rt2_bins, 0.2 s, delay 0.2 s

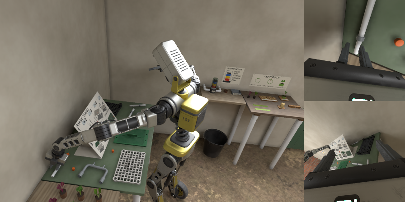R 559 -435 317, 51 85 -11, 73 -50 -48, 110. L 476 646 55, 27 21 -94, -82 -45 -34, 25. Base. Camera -401 961 1073, 47 -70 -55, -81 -59 6

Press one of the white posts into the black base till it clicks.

0 128 128 128 128 128 128 0 126 126 116 128 128 128 196 128 128 128
